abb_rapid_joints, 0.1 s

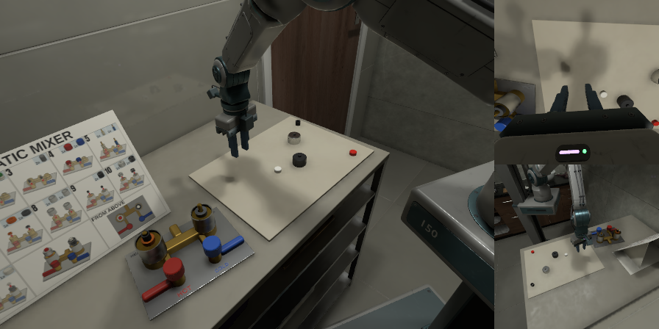R joints 40 55 -27 85 31 47 -19, 384 -493 110, 1 0 -100, -86 -51 -1, 33. Torso joints 606. Base. Camera 542 142 571, -21 -76 -62, -94 32 -8
MoveAbsJ [39.5,55.0,-27.2,85.1,31.3,47.3,-18.9], vmax, fine, tool0;
g_MoveTo 32.6;
Set_torso [605.7];
Set_base [0.0,0.0,0.0];

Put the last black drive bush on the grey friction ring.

MoveAbsJ [44.2,56.5,-28.6,83.8,32.6,47.7,-23.7], vmax, fine, tool0;
